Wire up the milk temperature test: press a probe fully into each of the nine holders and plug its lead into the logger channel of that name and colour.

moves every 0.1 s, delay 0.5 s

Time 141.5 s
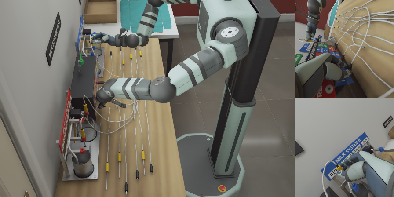C543 R430713578419502441441497581008t513529604i520550606m505549606r492536547e510677625 L445751501465594498505500400000t515465604i513447607m505464554r491468549e512675445

Rt500497500i500503500m499503500 L513501504500499499500t501502500i500497500
R501497500t500495500i500504500m499506499r500499502 L512501504t501503499
R500497500t500496500m500504499r500499504 L509501503
R500497500t500499500r500498505
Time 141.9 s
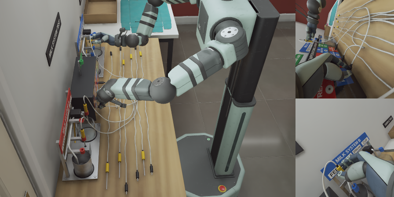C543 R430713578419502441441497581011t513527605i520551606m506550607r492536547e510677626 L445751501465594498506500400000t514467604i513445607m505464554r491468549e512675444

R500498499r500499505 Lt500501500i500501499m500500501r500500501
Rr500499504
Rr500500503 Lt499501500i500502499m500500503r500499502
Lt499501501i500503500m500500505r500499504
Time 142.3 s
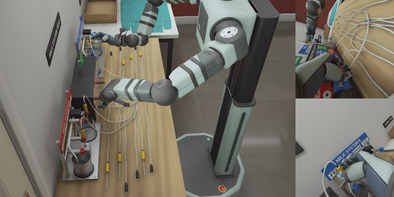C543 R430713578419502441441497581016t513525605i520553606m505553606r492536547e510676626 L449751502466594498507500400004t514470605i513443607m505464554r491468549e514675442

Lt498502501m500500505
Rt500502500i500496500m500498500r500500501 Li500503500m500500504r500499504
Rt500506500i500492500m500494500 Lt499501500
Ri500492499 Lm500500502
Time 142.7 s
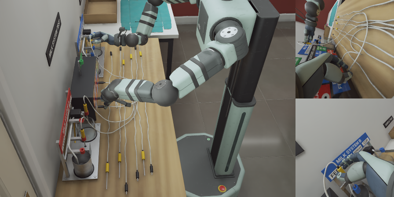C543 R430712578419502441441497581019t513524605i520555606m505556606r492534553e510676626 L450752503466594498507500400005t515471604i513443606m505464555r491468550e514676441

Rt500505500i499492499m500494500
Rt500500499i499497499m500494500
Rt500500499m500494499
Rt501513496i499494497m499496497r500500499
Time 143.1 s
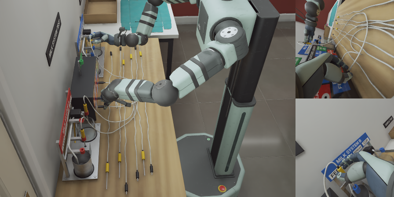C543 R430712578419502441441497581018t513524605i520555606m506555606r492534555e510676626 L450752503466594498507500400006t513473605i513446606m505464560r491467554e514676441

Rt503530487i497486494m499489493r500500498 Lm500500501
Rt506543475i495479490m498482488r500500497
Rt507544471i495477488m498480487
Rt507542472r500500498
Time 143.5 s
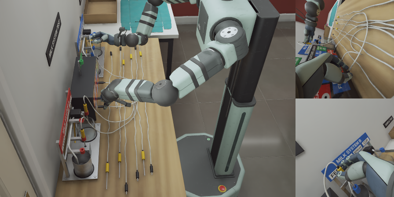C543 R430712578419502441441497581010t513526605i520549606m506549606r492534556e510676626 L450752503466594498507500400005t513473605i513447606m505464562r491467555e514676441

R501499500r500500498
Rt506539475m498481488r500500498
Rt505533482i496481491m498484491r500500498
Rt504531484i496482492m498485492r500500498
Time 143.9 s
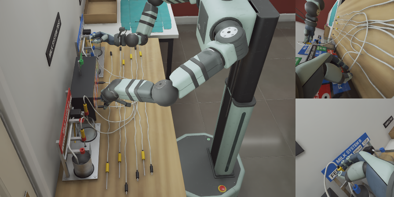C543 R430712578419502441441497581007t513529604i520548605m506548605r492534554e510676626 L450752503466594498507500400005t513473605i513447606m505464562r491467555e514676441

Rr500500498
Rt504533483i496481491m497485491r500501498
Rt504537479i493480491m495483490r500501498
R502498501t505540475i493479489m495481488
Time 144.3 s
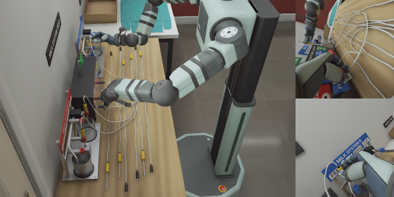C543 R430712578419502441441497581006t513529604i520548606m505548605r492534551e510676626 L450752503466594498507500400005t513473605i513447606m505464563r491467555e514676441

Rt505534481i494481491m497484490r500501499
Rt505532483i495482491m498485491r500501499
hold
Ri495483492r500501499
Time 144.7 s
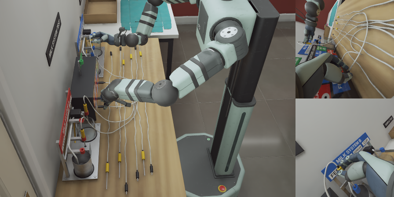C543 R430712578419502441441497581006t513529604i522548606m508548605r492534549e510676626 L449752503466594498507500400005t513473605i513447606m505464563r491467555e514676441

Rt507536480i496481490m503483490 Lt500497500i500506499
R502502499t508539476i496478488m503481488 Lt500495500i500507500
R502504499t509541473i496476487m503479487
R502506499 Lt500495500i501506500
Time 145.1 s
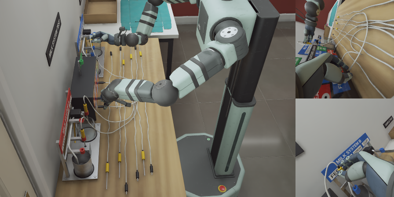C543 R430712579419502441441497581006t512529604i521547606m503548605r492536547e510676626 L450752503466594498507500400005t513473605i513447606m505464563r491467555e514676441

R501508500t507536479i495479490m499482489 Lt500499500
R501511500t506535480i495480490m499483490 Lt500493497i501509496m500500499
R502513500t507538476i494478488m499481488 Lt501487495i502515494m500500497r500500498
R502514499t507541473i493476487m498479487 Lt502480492i504520491
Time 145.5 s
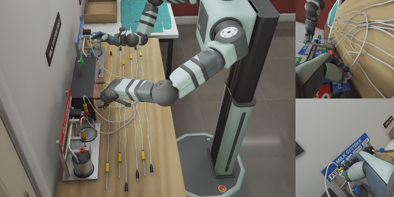C543 R430713579419502441441497581006t511530604i520548606m504548605r492536547e510676626 L450752503466594498507500400000t513471605i513452606m505464563r491467555e514676441

R502513500 Lm500500497r500500497
R502512500 Lm500500497
R502511500 Lt502480492i504520491r500500498
R502511500 Lm500500497r500500498
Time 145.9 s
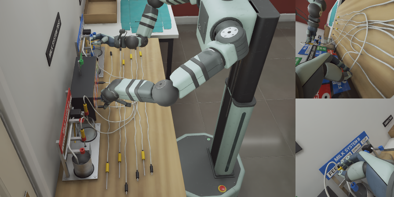C543 R430716578419502441441497581006t513530604i522548606m506548605r492536547e510678625 L450752503466594498507500400000t513470605i514455606m505464562r491467555e514676441

R503508499 Lr500500498
R503505499 Li504521490m500500497r500500498
Lr500499498
hold
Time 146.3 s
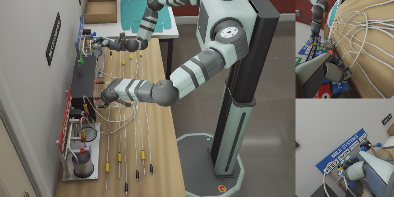C543 R430720578419501441441497581005t513530604i521548606m505548605r492536547e510681623 L450752503466594498507500400000t513469604i514456606m505464558r491467552e514676441

Lm500499498r500499498
Lr500502500
hold
hold
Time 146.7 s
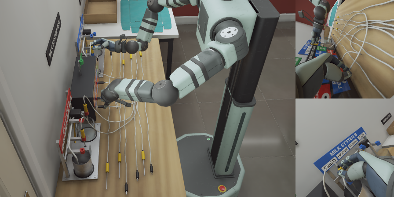C543 R430722578419501441441497581005t513530604i521548606m505548605r492536547e510683621 L450752503466594498507500400000t513469604i514456606m505464555r491466550e514676441

hold
Ri493475486m498479486
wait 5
R502501500t503523490i496487494m499488494
R502500500t501500500i500499500m500499500
Rt500499500i500501500m500501500
R503499500
R505498501t500500499i500500499m500501499
R508497503i500500499
R515495507t500496499i499504499m500504499e507499510
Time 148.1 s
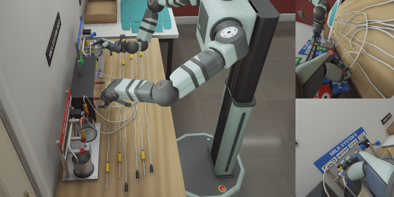C543 R430722578419502441441497581006t513529604i521548606m506549605r492536547e510682621 L450752503466594498507500400000t513469604i514456606m505463553r491468549e514676441

R520493510t500494500i499507499m500506500r500499504e511500515
R521493510i499506500m499505500e514502516
R518493509r500499504e513502514
R511495505t500499501r500499505e508501509
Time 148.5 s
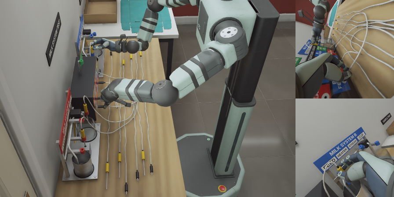C543 R431722579419502441441497581010t513528604i522551606m506551606r492536547e511682622 L450752503466594498507500400000t513469604i514456606m505463553r491468549e514676441

hold
R502500499r500499504
hold
hold
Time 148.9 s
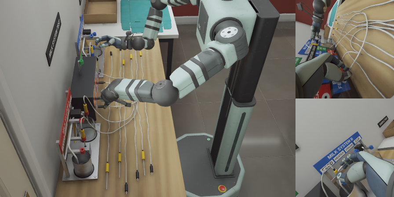C543 R438720583419503441441497581021t513523604i521556605m506556605r492535550e515682628 L450751503466594498507500400000t513469604i514456606m505463553r491468549e514676441

R501499500
hold
L499499500
L497499499
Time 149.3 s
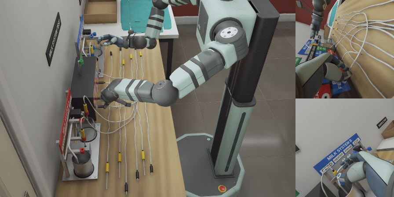C543 R440719584419502441441497581022t513522605i520557605m505556605r492534555e517683630 L450752503466594498507500400000t513469604i514456606m505463553r491468549e514676441

L494499499
L491498498
L488497498
L487497498
L487497498
L489497498
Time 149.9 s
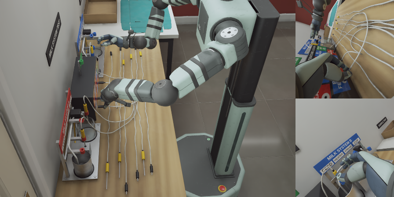C543 R440719584419502441441497581022t513522605i520557605m505556605r492534555e517683630 L449752503466594498506500400000t514469604i514456606m505463553r491468549e514676442

L489496497t499483494
hold
L488497497
Li502512495
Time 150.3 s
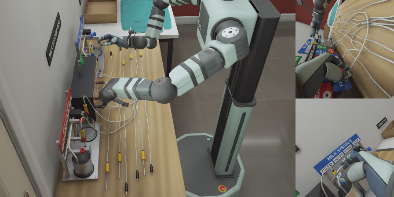C543 R440719584419502441441497581022t513522605i520557605m505556605r492534555e517683630 L447752503467594498506500400000t515469605i514456606m505463553r491468549e512675444

L489496497
hold
hold
R503500503502495500500e506497508 L497497499t491502500i495503498m500501509r500499506
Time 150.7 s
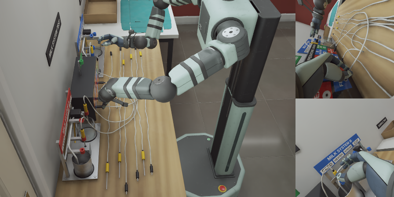C543 R441719584419502441441497581022t513522605i520557605m505556605r492534555e517683630 L447752503468595498506500400000t516469605i515457606m505463553r491468549e512675445

R506500506505491500500e512493516 L502497500t489506500i490493498e504504496
R508499509507487501500e513487520 L503497501t488511499i488489496
R509498510508484502500e512484520 L503495500500499501500t490511499i491486496
R510498510508483501500 L506491500500497500500t493509498i495490498
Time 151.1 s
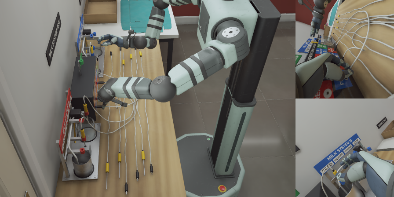C543 R440719584419502441441497581022t513522605i520557605m505556605r492534555e517683630 L446751502467594498506500400000t520468605i521455606m505463553r491468549e511675445

R511498510508484501500 L509486500500493500500t502502500i499498501m500500501
R512497510509483501500 L512480499500490500500t504499500i500502502
R511498510509483501500 L514477498501488500500t505497501
R510498510509483501500 L514477494501487500500
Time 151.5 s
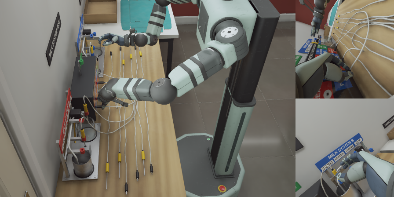C543 R442719586426505432432492573022t513522605i520557605m505556605r492534555e521680635 L447751502466594498507500400004t513473605i513450605m505464561r491467554e513676443

R509498509509483501500 L514478490500487500500i500502500
R509498509508484501500 L515481483500487500500
R510497509508484501500 L517482476500487500500
R510497509509483501500 L517483472500487500500e521495478
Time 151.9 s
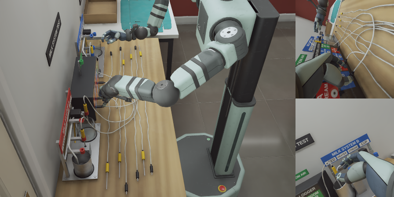C543 R446719589445513417417483552022t513522605i520557605m505556605r492534555e526672643 L450745502466594494516499401014t510480604i512441604m505464562r491467555e515674438

R510497508509483502500 L517484470500487500500
R510497508508483502500 L518487469500487500500
R509498508508483501500 L517486469500487500500
R509498508509484501500 L517485469500487499500
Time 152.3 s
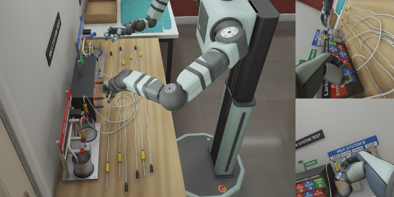C543 R451719593467523409407476528022t513522605i520557605m505556605r492534555e529666646 L456736498468594488535500406011t512478605i512443605m505464562r491467555e521671430

R509497507509484501500 L517485469500488499500
R510496507509483501500 L517486469500488500500
R510497507509483501500 L517486469500487500500
R511498508509484501500 L515487468500487500500
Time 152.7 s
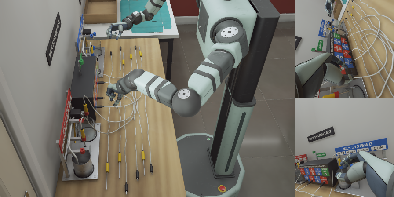C543 R456718597489535407404471500022t513522605i520557605m505556605r492534555e529663647 L463730485470594482553500415011t512478605i512444605m505464563r491467555e531667420

R511499508510486502500 L514490468500487500500
R513501508513492502500e498476502 L511495467500487500500
R516505508516499502500e505461505 L508500467500487500500
R518508509517505502500e508458505 L505504467500487500500e516500496
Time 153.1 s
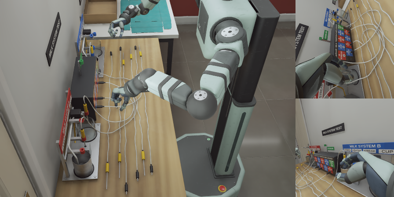C543 R460718601512547412408472473022t513522605i520557605m505556605r492534555e527661646 L470723472475594477568500426011t512478605i512444605m505464563r491467555e541662412

R518509508517508502500e507461502 L503508467500487500500
R516510509517508503500 L502510466500486500500
R515510509517508503500 L501510467500486500500
R516511509516509502500 L501511467500487500500
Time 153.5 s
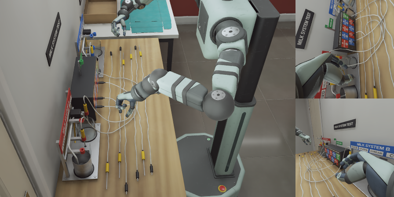C543 R465719605526560425416476452022t513522605i520557605m505556605r492534555e525656646 L476719458480594472581500441011t512478605i512444605m505464563r491467555e552657408

R516510508516509502500 L501511467500487500500
R516510508517509503500 L501510467500487500500
R516510508517509503500 L501510467500487500500
R516511508516508502500 L501512466499487501500
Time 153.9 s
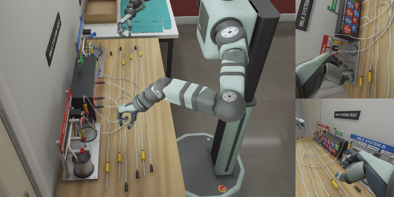C543 R472723609517578440412485455022t513522605i520557605m505556605r492534555e528639647 L478722444485594469591501459011t512478605i512444605m505464563r491467555e558657406

R515512507516508502500 L501513466499487501500
R515513506516509502500 L502516467500488500500
R516514505516509501500 L502517468500490500500
R514515503514508500500 L502517473500492500500
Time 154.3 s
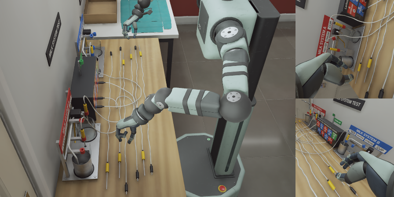C543 R478729614508591459407492464022t513522605i520557605m505556605r492534555e529628645 L478727429492594467597500478011t512478605i512444605m505464563r491467555e562656405

R511515501512507500500 L501515478500494500500
R508511500509505499500 L501512485500496500500
R506507500506503499500 L502508491
R504504500503502500500 L501503496500499501500
